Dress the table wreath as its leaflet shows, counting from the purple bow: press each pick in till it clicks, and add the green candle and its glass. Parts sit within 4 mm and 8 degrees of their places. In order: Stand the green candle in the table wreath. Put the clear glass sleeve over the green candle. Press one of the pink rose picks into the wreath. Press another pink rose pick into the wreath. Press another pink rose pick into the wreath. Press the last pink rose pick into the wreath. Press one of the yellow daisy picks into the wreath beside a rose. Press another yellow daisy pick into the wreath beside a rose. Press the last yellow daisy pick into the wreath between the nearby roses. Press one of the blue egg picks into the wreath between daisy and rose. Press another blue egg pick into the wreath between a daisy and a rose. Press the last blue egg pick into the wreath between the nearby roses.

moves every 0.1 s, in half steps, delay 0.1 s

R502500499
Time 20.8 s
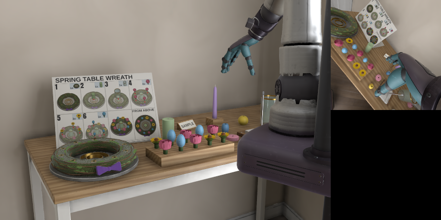C514 R565544572500600500425500567096t515488623i521606624m504606625r487607622l472604602e581455477

hold
Ri501500500r500489501l500498501
Ri502500500m501500500r500458494l502476507
Rm502500500r502436467l506446496
Rm502500500r503448447l507438468
Ri501500500r502476454l504461454
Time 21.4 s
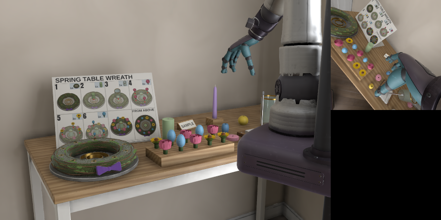C514 R565544572500600500425500567096t515488623i523605624m505606625r488565615l474579609e581455477

Rr501496475l502487462
Rr500500493l500501484
Rl501500495
Rr500500498 B505502500
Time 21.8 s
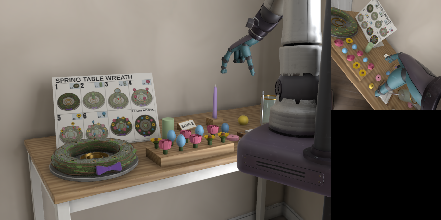C514 R565544572500600500425500567096t515488623i524605624m506606625r490540568l478539562e581455477

Rl500500498 B516508500
B531515501
R491500502l500500499 B541521502
B544522502
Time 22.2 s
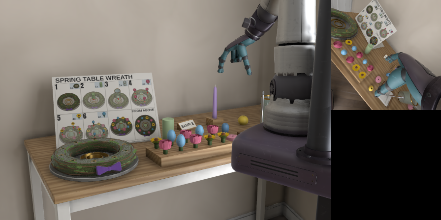C514 R559544574500600500425500567096t515488623i524605624m506606625r490540566l478539560e575455479

B538519501
B524511500
hold
hold
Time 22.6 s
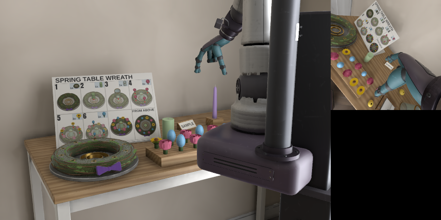C514 R539544579501600500425501566096t515488623i524605624m506606625r490540566l478539560e558455483

hold
hold
hold
hold
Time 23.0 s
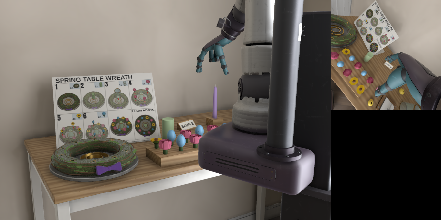C514 R542544578500600500425500566096t515488623i524605624m506606625r490540566l478539560e558455483

hold
hold
R485510503500494500500t500509501i500488501m500491500
R465524510500488500500t500512501i500487501m500488500
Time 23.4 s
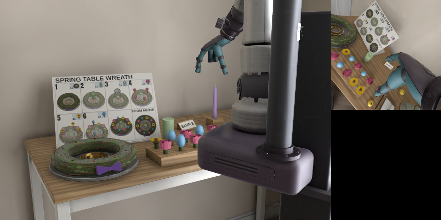C514 R541544579500600500425500566096t515488623i524605624m506606625r490540566l478539560e558455483

R440544519500480500500t500508501i500494500m500488500
R421558528500474500500t500505500i500497500m500495500
R406568532500468500500t500505501i500498500
R400572533500466500500t501519501i500490501m500493500r500501498l501500498
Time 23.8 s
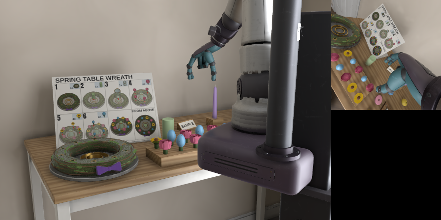C514 R531552582500600500418501557080t515499624i524594625m506594625r490540566l478539560e557456491

R399574535501464502500t500507501i500497501m500496500r500501500l501500500
R400574533501466502500t501518499i499491500m500489499r500501498l500501498
R404570531501466502500t499491499i500504499m500503500r500500501l500500501
R411564528501470502500
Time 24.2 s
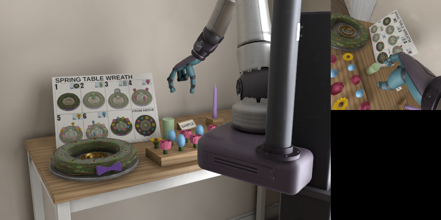C514 R513565588500600500408500538057t516514625i523586626m506586625r490541565l479540558e555462508

R429550522501476502500
R450536517501482502500
R473518507
hold
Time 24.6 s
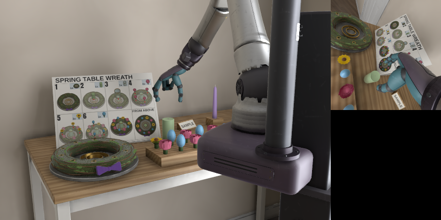C514 R501573592500600500403500524075t515502625i524592625m506592625r490540566l479539560e551469520

hold
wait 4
R503498498
hold
hold
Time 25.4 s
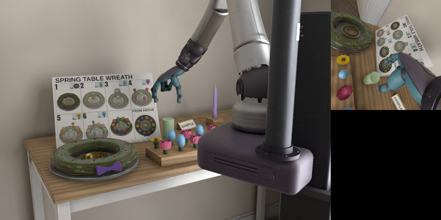C514 R501574593500600500403500524075t515502625i524592625m506592625r490540566l479539560e551470522

hold
hold
R500508497e497510500
R500524497e497526500
R500544497e498544501
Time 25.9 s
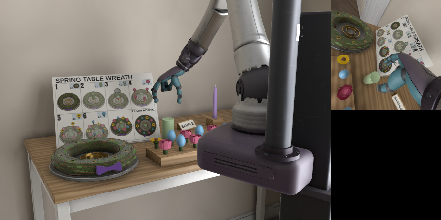C514 R501574592500600500403500524075t515502625i524592625m506592625r490540566l479539560e551470522

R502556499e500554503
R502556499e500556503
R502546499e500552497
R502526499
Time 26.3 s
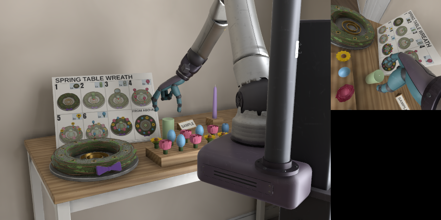C514 R501584592500600500403500524075t515502625i524592625m506592625r490540566l479539560e550479522

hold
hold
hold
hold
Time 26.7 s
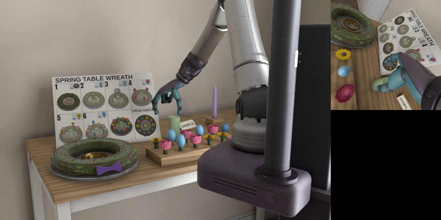C514 R501586593500600500403500524075t515502625i524592625m506592625r490540566l479539560e551483521

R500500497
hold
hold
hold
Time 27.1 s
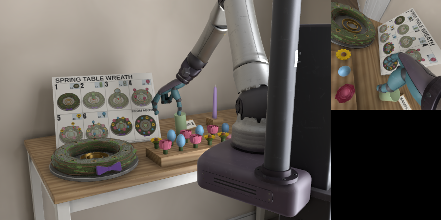C514 R501586592500600500403500524075t515502625i524592625m506592625r490540566l479539560e550483521

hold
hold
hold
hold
